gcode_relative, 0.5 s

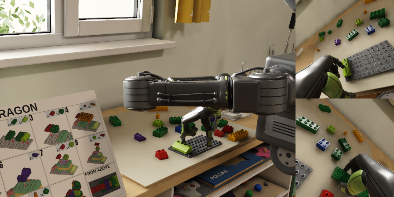R 443 -139 27, -1 -1 -100, 100 3 -1, 14, tips 15 27 124, 15 68 125, 6 45 63, -10 43 56, -22 42 51. L 321 106 63, -11 -4 -99, -96 -26 11, 51, tips 15 -2 125, 15 -92 126, 6 -44 74, -10 -40 66, -21 -39 60. Base. Camera -398 1085 558, 67 -69 -28, -70 -71 6

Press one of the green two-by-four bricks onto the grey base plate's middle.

T1 G91 G1 X-2.1 Y-0.5 Z1.2 A0.1 B-0.1 C0.0 S0.0
T2 G91 G1 X-1.6 Y-0.7 Z-28.6 A-0.1 B0.0 C0.2 S51.2
